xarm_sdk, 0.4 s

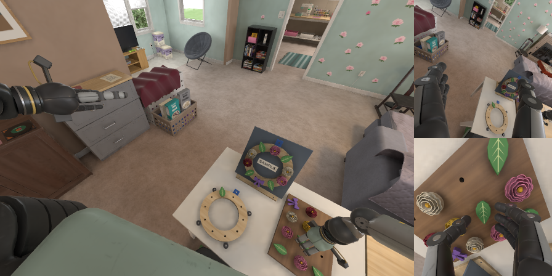R 377 -362 67, -1 0 -100, -69 72 0, 43, tips 0 -31 145, 23 29 146, 0 29 147, -23 29 147. L 396 447 617, 88 -21 -43, -6 -94 34, 126, tips 0 76 145, 23 -74 147, 0 -74 147, -23 -74 147. Base. Camera 127 27 861, 64 23 -73, 34 -94 0
right.set_servo_cartesian([377.1, -361.7, 66.9, 179.9, -0.5, -136.3])
right.set_gripper_position(290)
right.move_thumb(0.0, -31.5, 144.9)
right.move_index(23.0, 29.4, 146.2)
right.move_middle(0.0, 29.3, 147.0)
right.move_ring(-23.0, 29.4, 146.6)
left.set_servo_cartesian([395.7, 446.7, 616.7, 141.3, -57.0, 30.2])
left.set_gripper_position(850)
left.move_thumb(0.0, 75.7, 144.9)
left.move_index(23.0, -74.1, 146.5)
left.move_middle(0.0, -74.1, 146.5)
left.move_ring(-23.0, -74.1, 146.5)
base.move(0.0, 0.0, 0.0)

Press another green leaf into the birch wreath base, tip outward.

right.set_servo_cartesian([377.1, -359.8, 41.9, 179.9, -0.5, -136.3])
right.set_gripper_position(289)
right.move_thumb(0.0, -32.0, 145.2)
right.move_index(23.0, 29.5, 146.2)
right.move_middle(0.0, 29.2, 147.0)
right.move_ring(-23.0, 28.9, 146.9)
left.set_servo_cartesian([396.0, 446.6, 616.6, 141.3, -57.0, 30.2])
base.move(0.2, 0.1, 0.0)
